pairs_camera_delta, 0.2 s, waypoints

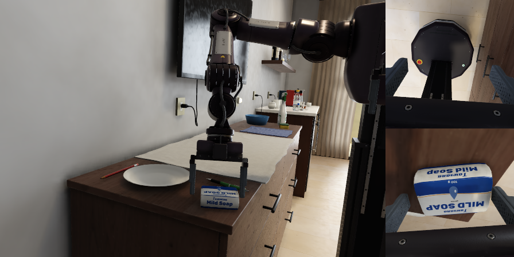R 60 153 651, -6 99 -12, 100 6 -5, 110. L 448 -37 558, -4 99 16, -90 -11 43, 110. Camera 1083, 5 -99 -16

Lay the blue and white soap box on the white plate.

R: position x=+0 y=+8 z=+0 rotation rx=-0.1 ry=+0.0 rz=+0.0 | L: position x=+0 y=+0 z=+0 rotation rx=+0.0 ry=+0.0 rz=+0.1
